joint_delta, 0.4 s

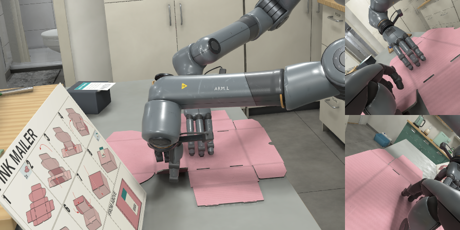R joints 27 34 -50 94 72 -57 -50, 482 -27 795, 2 5 -100, -1 100 5, 96, tips 17 -17 119, 29 106 123, 6 107 125, -18 107 121. L joints 31 28 -27 67 87 -73 -81, 564 129 803, -1 -21 -98, 1 98 -21, 25, tips 18 -17 108, 27 -75 109, 6 -44 75, -13 -40 66. Torso joints 727. Base. Camera 586 1177 1321, -2 -94 -35, -100 5 -7

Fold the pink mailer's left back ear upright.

R508489485480483495513500t501500500i500500500m500507500r500500500 L508493470576449514598499t500500500i500500500m500501500r500500500 T499 B500500500
